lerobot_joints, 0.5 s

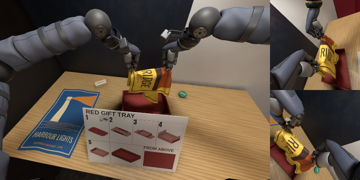R joints 125 44 -114 110 90 -61 49, 533 -146 1137, -9 -2 -100, 95 29 -9, 0, tips 15 38 125, 21 53 126, 3 51 127, -13 47 122, -28 49 109. L joints 96 33 -80 103 86 -67 20, 525 14 1137, 0 0 -100, -61 79 0, 0, tips 16 -40 125, 24 -54 127, 4 -51 125, -13 -47 122, -28 -49 109. Torso joints 732. Base. Head 0 49. Camera 128 0 1440, 66 0 -75, 0 -100 0
{"right_j1.pos": 124.7, "right_j2.pos": 44.2, "right_j3.pos": -114.0, "right_j4.pos": 109.7, "right_j5.pos": 89.7, "right_j6.pos": -60.9, "right_j7.pos": 49.4, "right_grip.pos": 0, "right_thumb_x.pos": 15.4, "right_thumb_y.pos": 38.4, "right_thumb_z.pos": 125.3, "right_index_x.pos": 21.5, "right_index_y.pos": 53.2, "right_index_z.pos": 126.3, "right_middle_x.pos": 3.1, "right_middle_y.pos": 51.2, "right_middle_z.pos": 126.9, "right_ring_x.pos": -12.8, "right_ring_y.pos": 47.1, "right_ring_z.pos": 122.0, "right_little_x.pos": -27.9, "right_little_y.pos": 49.0, "right_little_z.pos": 109.4, "left_j1.pos": 96.3, "left_j2.pos": 32.6, "left_j3.pos": -80.3, "left_j4.pos": 102.6, "left_j5.pos": 85.9, "left_j6.pos": -66.7, "left_j7.pos": 20.4, "left_grip.pos": 0, "left_thumb_x.pos": 16.1, "left_thumb_y.pos": -40.4, "left_thumb_z.pos": 125.4, "left_index_x.pos": 23.7, "left_index_y.pos": -53.6, "left_index_z.pos": 126.7, "left_middle_x.pos": 4.1, "left_middle_y.pos": -51.4, "left_middle_z.pos": 125.2, "left_ring_x.pos": -12.5, "left_ring_y.pos": -47.3, "left_ring_z.pos": 121.9, "left_little_x.pos": -27.8, "left_little_y.pos": -49.3, "left_little_z.pos": 109.0, "t1.pos": 731.8, "forward.pos": 0.0, "left.pos": 0.0, "turn_left.pos": 0.0, "pan.pos": -0.1, "tilt.pos": 48.8}

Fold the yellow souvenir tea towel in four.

{"right_j1.pos": 124.7, "right_j2.pos": 44.3, "right_j3.pos": -114.0, "right_j4.pos": 109.7, "right_j5.pos": 89.6, "right_j6.pos": -61.0, "right_j7.pos": 49.3, "right_grip.pos": 0, "right_thumb_x.pos": 18.6, "right_thumb_y.pos": 70.6, "right_thumb_z.pos": 109.7, "right_index_x.pos": 19.3, "right_index_y.pos": 34.5, "right_index_z.pos": 117.9, "right_middle_x.pos": 4.5, "right_middle_y.pos": 40.6, "right_middle_z.pos": 120.9, "right_ring_x.pos": -12.8, "right_ring_y.pos": 47.9, "right_ring_z.pos": 122.0, "right_little_x.pos": -27.8, "right_little_y.pos": 49.5, "right_little_z.pos": 109.4, "left_j1.pos": 96.3, "left_j2.pos": 32.7, "left_j3.pos": -80.2, "left_j4.pos": 102.6, "left_j5.pos": 86.0, "left_j6.pos": -66.7, "left_j7.pos": 20.1, "left_grip.pos": 0, "left_thumb_x.pos": 18.8, "left_thumb_y.pos": -72.4, "left_thumb_z.pos": 109.5, "left_index_x.pos": 18.8, "left_index_y.pos": -33.1, "left_index_z.pos": 117.8, "left_middle_x.pos": 4.7, "left_middle_y.pos": -43.5, "left_middle_z.pos": 121.1, "left_ring_x.pos": -12.5, "left_ring_y.pos": -47.2, "left_ring_z.pos": 121.8, "left_little_x.pos": -27.7, "left_little_y.pos": -49.2, "left_little_z.pos": 109.0, "t1.pos": 731.8, "forward.pos": 0.0, "left.pos": 0.0, "turn_left.pos": 0.0, "pan.pos": -0.1, "tilt.pos": 49.0}
